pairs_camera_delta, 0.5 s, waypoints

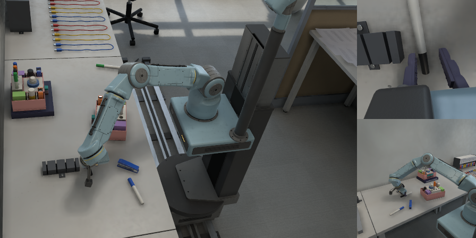R -369 186 1618, -31 37 88, 91 -15 38, 36. Base. Camera 1313, 16 -72 -67

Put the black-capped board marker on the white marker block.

position x=-2 y=+6 z=+12 rotation rx=-0.1 ry=+0.0 rz=+0.0 | base forward=+0 left=+0 turn_left=+0.0
